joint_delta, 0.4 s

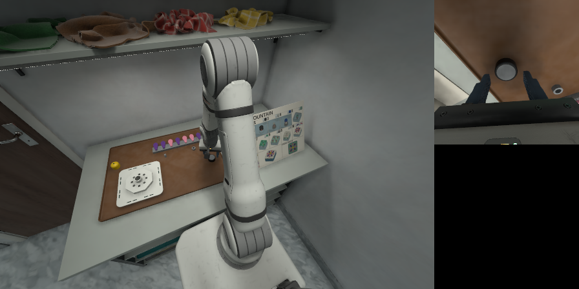R joints 7 25 130 -12 15 32, 483 -68 50, 15 -8 -99, 46 89 0, 57. Torso joints 516. Base. Camera -5 118 707, 61 -28 -74, -41 -91 0

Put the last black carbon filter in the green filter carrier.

R501531503467467534482 B500500500
